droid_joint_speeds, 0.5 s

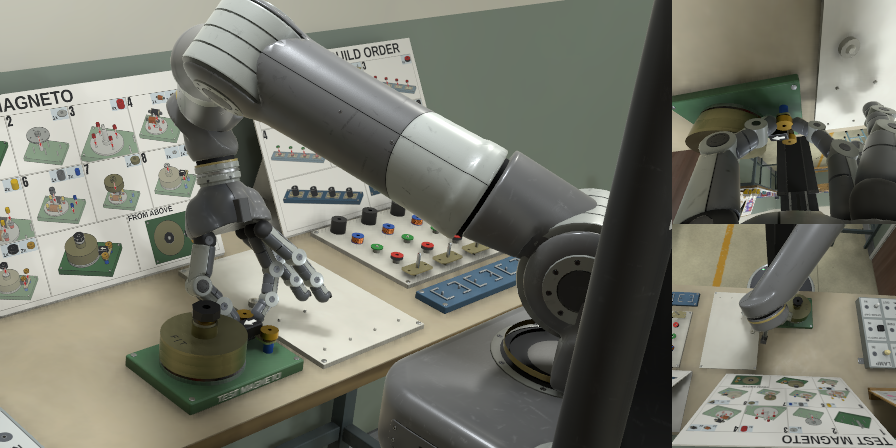R joints -28 68 -54 83 15 100 38, 571 -40 47, -44 4 -90, -23 -97 7, 17, tips 0 -21 175, 30 108 169, 0 20 177, -30 107 169. Torso joints 788. Camera -412 871 778, 62 -68 -40, -70 -71 11

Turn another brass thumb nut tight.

[0.09, 0.02, -0.07, 0.05, 0.21, 0.15, 0.37, 0.99, 0.000, 0.000, 0.000, 0.000, -0.014, 0.008, 0.000, 0.000, 0.000, 0.000, -0.017, 0.009, 0.000]
